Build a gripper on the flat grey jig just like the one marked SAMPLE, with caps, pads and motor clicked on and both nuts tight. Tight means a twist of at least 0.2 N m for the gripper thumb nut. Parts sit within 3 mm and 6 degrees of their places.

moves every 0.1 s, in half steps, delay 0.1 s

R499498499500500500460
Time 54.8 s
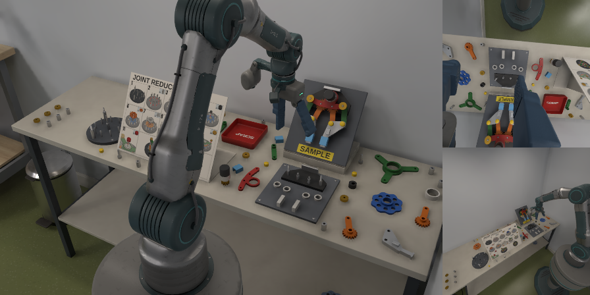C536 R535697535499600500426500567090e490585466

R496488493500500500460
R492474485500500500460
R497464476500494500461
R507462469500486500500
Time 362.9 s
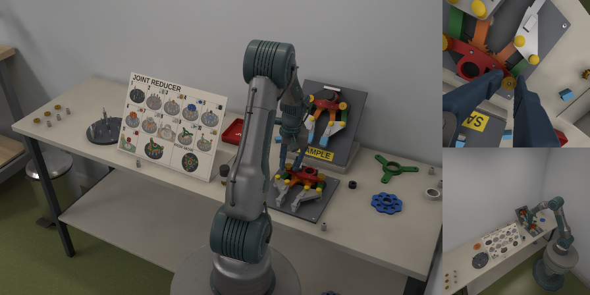C536 R541755561490600502405490530026e522625496

R508498509500616500500
R511498506502616499500
R512498504501616498500
R513498501501616498500
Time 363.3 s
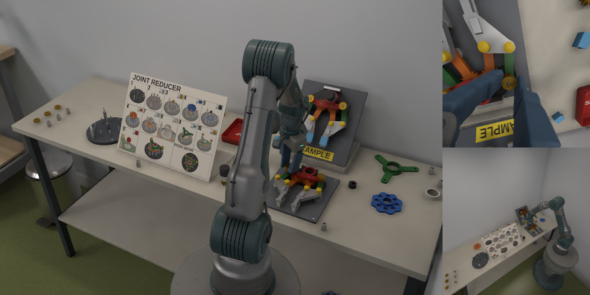C536 R543755563496600508458491590026e521625495

R513498499500616500500
R512498496502616500500
R511498494502616500500
R509498490501616497500
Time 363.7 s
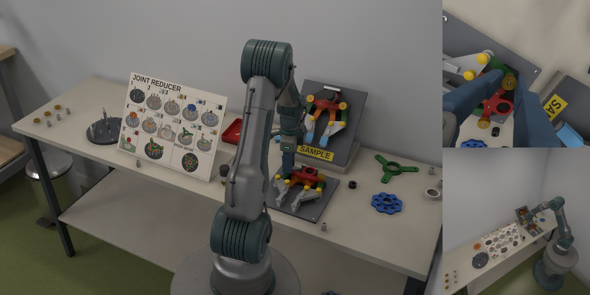C536 R546756563503600508538492592026e520624495

R507498488501612497500
R504498490501586499500
R502498494501558498500
R501498494501542498500
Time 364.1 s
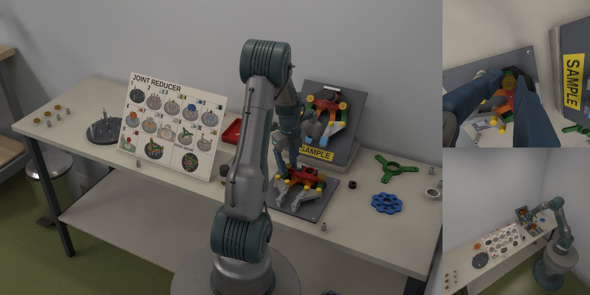C536 R548756561508600503591492541026e520625495

R499498496501538498500
R499498496501538498500
R499498496500536498510
R499498496500524498506
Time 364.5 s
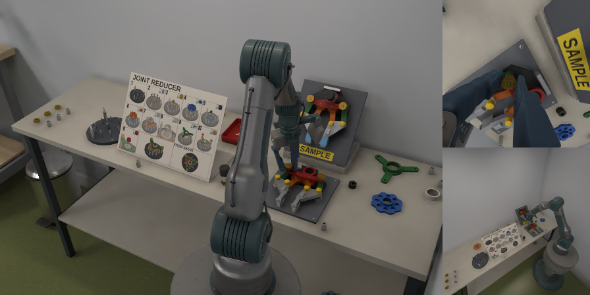C536 R548756560509600500599491513026e520625496

hold
hold
hold
hold
